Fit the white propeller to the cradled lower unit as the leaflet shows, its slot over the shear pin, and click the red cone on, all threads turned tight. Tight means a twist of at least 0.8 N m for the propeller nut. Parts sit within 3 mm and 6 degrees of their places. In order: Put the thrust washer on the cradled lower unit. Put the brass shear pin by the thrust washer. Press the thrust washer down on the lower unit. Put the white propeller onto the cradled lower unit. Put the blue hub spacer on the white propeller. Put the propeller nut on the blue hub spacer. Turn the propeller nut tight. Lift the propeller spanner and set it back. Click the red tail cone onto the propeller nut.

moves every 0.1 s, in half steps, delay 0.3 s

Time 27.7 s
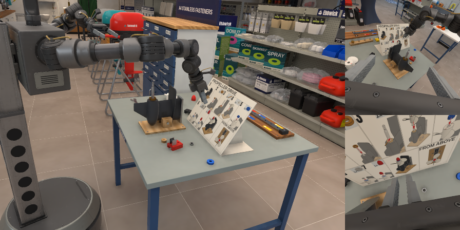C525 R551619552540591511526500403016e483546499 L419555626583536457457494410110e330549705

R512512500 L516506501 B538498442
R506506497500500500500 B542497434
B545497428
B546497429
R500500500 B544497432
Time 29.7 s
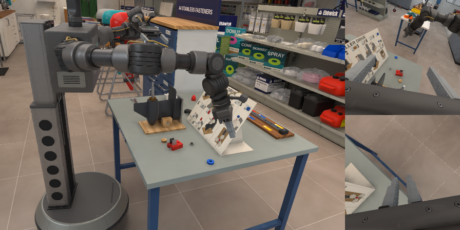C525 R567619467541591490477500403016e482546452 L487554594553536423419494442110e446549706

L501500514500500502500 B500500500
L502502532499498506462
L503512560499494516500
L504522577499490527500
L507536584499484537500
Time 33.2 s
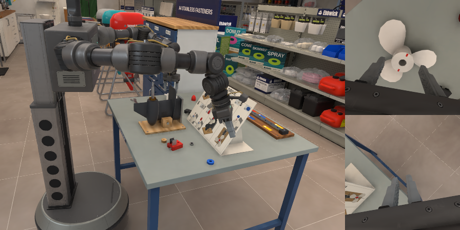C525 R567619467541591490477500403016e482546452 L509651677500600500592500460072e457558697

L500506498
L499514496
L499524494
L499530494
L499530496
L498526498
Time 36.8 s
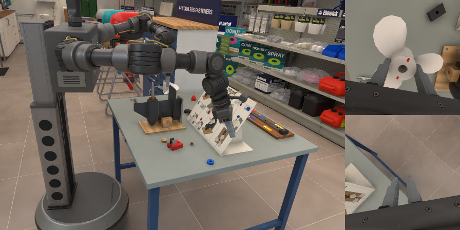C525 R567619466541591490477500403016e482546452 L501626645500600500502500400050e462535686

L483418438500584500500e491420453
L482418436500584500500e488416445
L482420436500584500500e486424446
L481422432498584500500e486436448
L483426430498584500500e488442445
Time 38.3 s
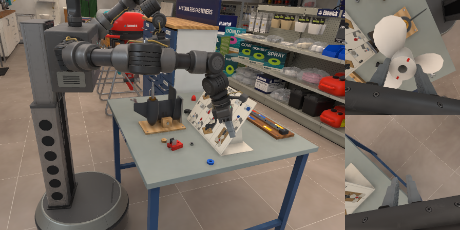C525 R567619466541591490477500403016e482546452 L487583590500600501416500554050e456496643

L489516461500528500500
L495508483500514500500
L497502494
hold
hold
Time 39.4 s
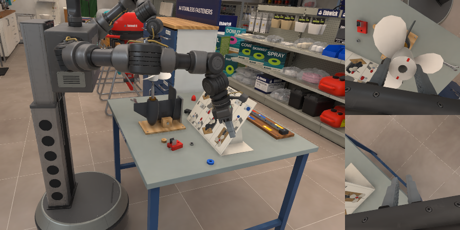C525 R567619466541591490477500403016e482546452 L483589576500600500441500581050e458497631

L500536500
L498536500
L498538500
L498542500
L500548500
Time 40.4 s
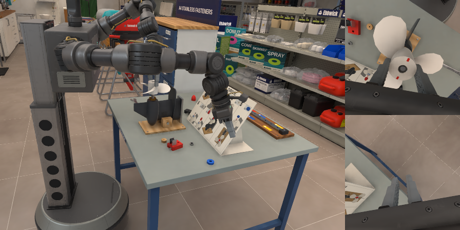C525 R567619466541591490477500403016e482546452 L483609576500600500441500580050e467510629

L500510500
L500502500
hold
hold
R492496510 L500500500500500500522
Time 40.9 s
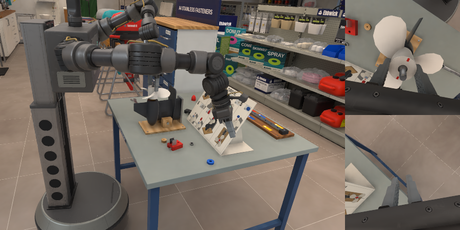C525 R567619466541591490477500403016e482546452 L483614576500600500440500580050e469513629

R482492524500500500536
R472500546500498500500 L498488500
R465518563500496500500 L498474502
R466546571500496500500 L504454509499488496500
R472572570500494500500 L510444523499472494500
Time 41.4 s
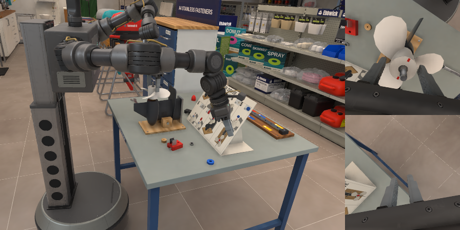C525 R565618469541591490477500403028e482546452 L483614576500600499440500580072e469513629

R481590562500494500500 L520450541498448490500
R486602557500494502500 L529460560496424489500e483476560
R490606547500494502500 L536474573491408485500
R493606540500494500500 L539482578489402484500
R495598529e512552522 L537492581487400484500
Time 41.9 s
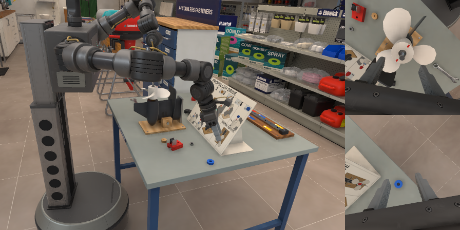C525 R558636486542591492481500402052e485555455 L487602583506600499418505557072e465506638

R496586523500496500500e510546523 L539500580483398485500
R498560513500496500500e507530517 L541510578479400486500
R499538506e504524511 L541520578477400484500
R500516502e500508502 L542532574475400484500
R500504500 L541540568471400485500
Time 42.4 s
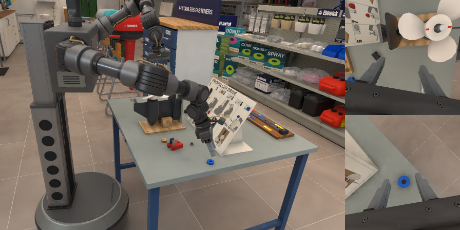C525 R557658494541591493485500401052e488567461 L496600602521598497405519476072e463508657

L543548557467402486500
L544552551465406484500e507554548
L544552543469418485500
L543546535474434489500
L535534524482456493500
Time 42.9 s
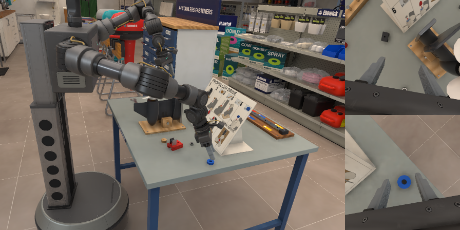C525 R557660494542591494485500401052e488568461 L507611618536593496459512410072e464520672

L525520514489476496500
L511508506
hold
L500500500
hold
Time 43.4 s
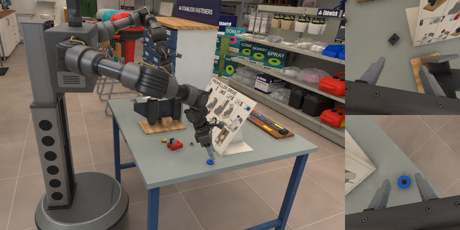C525 R557660494542591494485500401052e488568461 L515618624542591497492500400072e465528677

hold
R500506500
R498514500
R496524501
R496532503
R498534500
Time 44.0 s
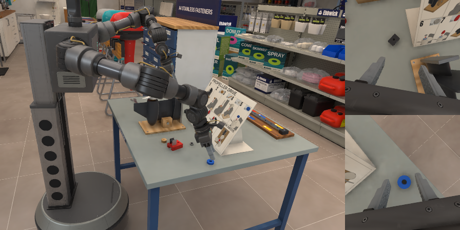C525 R557661494542591494485500401052e488568461 L515618624542591497492500400072e465529677

R498530500
R500520500
R498512500
R500504500
R500502500
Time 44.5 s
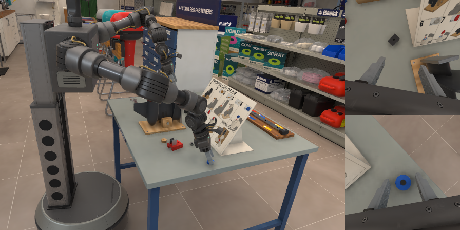C525 R556668494541591494485500401052e489573463 L515618624542591497492500400072e465528677

hold
R500500500500500500460
R500500500500500500460
R500500500500500500460
R500500500500500500460
R500498500500500500465
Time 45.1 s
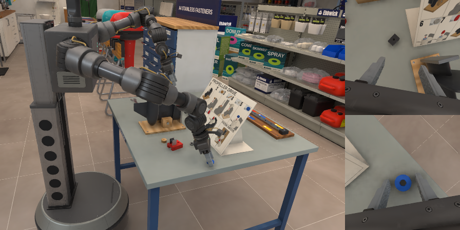C525 R557669494542591494485500401052e489573463 L515618624542591497492500400072e465528677

hold
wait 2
R490492510500498500500
R479482520498496500500
R464466537499488504500
R454452547497478507500
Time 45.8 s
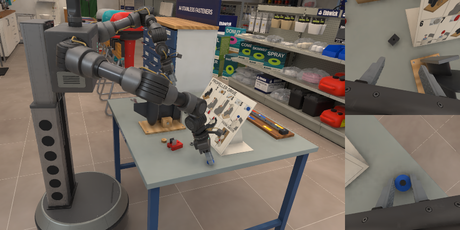C525 R556669494541591494486500401032e488573463 L515618624542591497492500400072e465529677

R451446552496468509500
R453442551496462511500
R454440549496460513500
R454438547496460511500
R456438547496460511500
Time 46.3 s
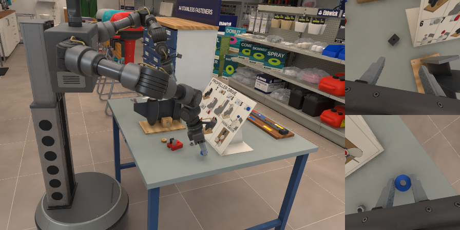C525 R547659504538592498502497400032e488565461 L515618624542591497492500400072e465529677

R456436547498458509500
R456436547498458509500e498450500
R457436542499460508500e499448504
R459436542499460508500e499454506
R457434544501458508500e496458503
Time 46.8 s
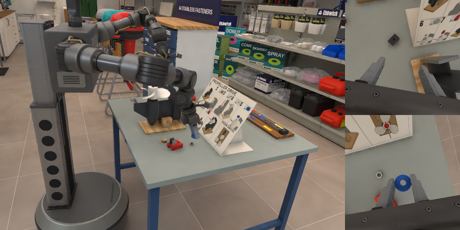C525 R537646514531595506533496406032e488557461 L515618624542591497492500400072e465529677

R458436546501458506500
R456436547503458504500
R456438547503458504500
R454438547503458504500
R454438547505460503500
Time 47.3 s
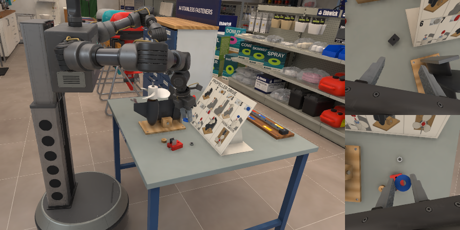C525 R526628526521596516566498425032e488544462 L515618624542591497492500400072e465528677

R454442549505460503500
R452444549507458503500
R451446554506458501500
R447450554506460501500e499468518
R447454556508460499500e500468520
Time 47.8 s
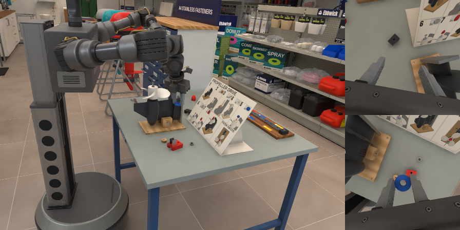C525 R514613538511596525588502453032e487536464 L515618624542591497492500400072e465528677

R444458559510458498500
R444464559510458498500
R442472561510460498500
R440478562510462498500
R441486564510466498500
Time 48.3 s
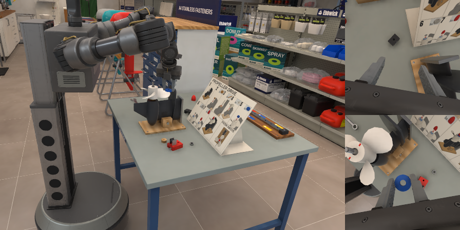C525 R501602552502594534599503487032e487529469 L515618624542591497492500400072e465528677

R444494559510470498500
R458498546508478499500
R471500530506486499500
R486500515
hold
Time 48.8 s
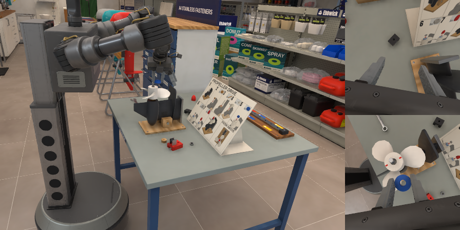C525 R487598566493591540599501516032e490528478 L515618624542591497492500400072e465528677

hold
R500500500
hold
R499500504
R497500515
R495502527
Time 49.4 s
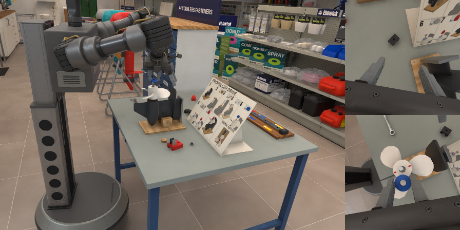C525 R485598569492591541598500520032e491529479 L515618624542591497492500400072e465528677

R493506540
R492514536
R494522523e507506527
R498528509
R500530502
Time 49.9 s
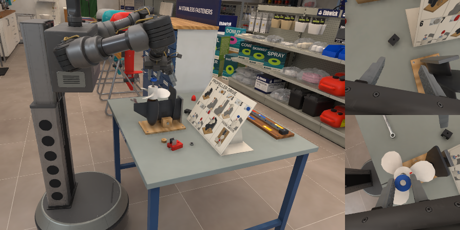C525 R483599576492591541598500520032e493529486 L515618624542591497492500400072e465528677

R500530498
R498528498
R498522500
R498514500500500498500
hold
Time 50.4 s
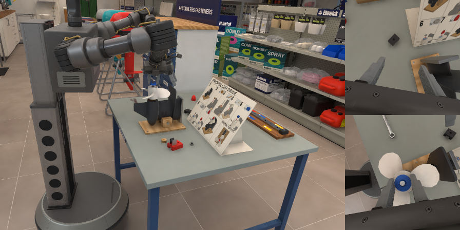C525 R483606577492591541598500520032e494532488 L515618624542591497492500400072e465528677

hold
hold
R500502500500500500516
hold
hold
hold
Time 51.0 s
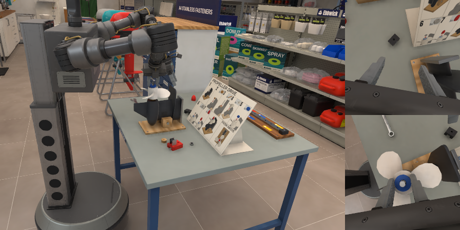C525 R483608577492591541598499520032e495534488 L515618624542591497492500400072e465528677

hold
hold
R498498498
R501490494
R506478487498502502500
R517466472497508505500
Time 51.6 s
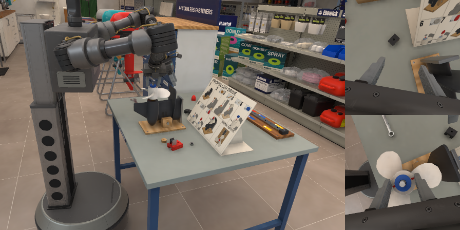C525 R483608577492591541598499520048e495535488 L515618624542591497492500400072e465528677

R533460457493516505492
R549468444489526508500
R562484440486532511500
R570502438486536511500
R572514440486536511500
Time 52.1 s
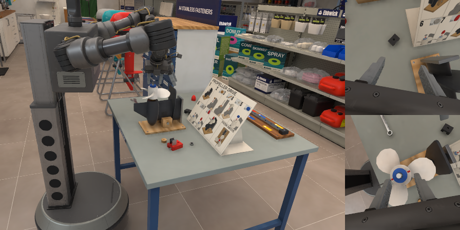C525 R486603572492591540599502515044e493531483 L515618624542591497492500400072e465528677

R571526442486536511500
R571536442485536509500e501508496
R568544447485538507500
R566552449485538507500
R563558454485538507500
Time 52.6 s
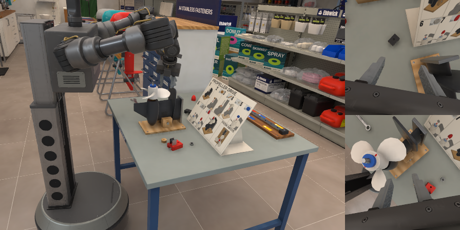C525 R504604556494595530598512482040e491531476 L515618624542591497492500400072e465528677

R561564456485538505500
R556566459487538504500
R552572462486538503500
R547574467486538503500
R545578469486538503500
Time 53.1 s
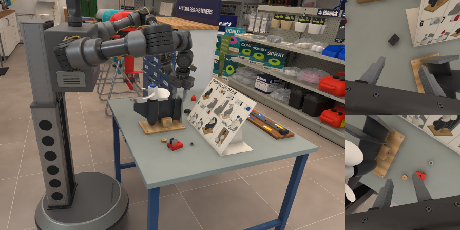C525 R520618544496598519586513450040e493538479 L515618624542591497492500400072e465528677

R542582472488540502500
R536586473488540500500
R531588478487538498500
R525588483487538498500
R518586487487534498500
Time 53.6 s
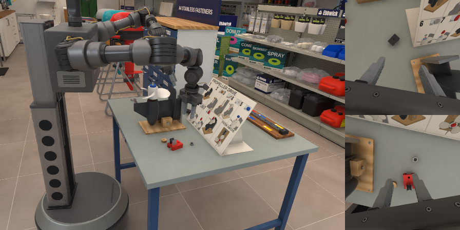C525 R531637536497599510564509424040e497550485 L515618624542591497492500400072e465528677

R513578492489528498500
R507560495493520497500
R503540495498512498500
R502520498
hold
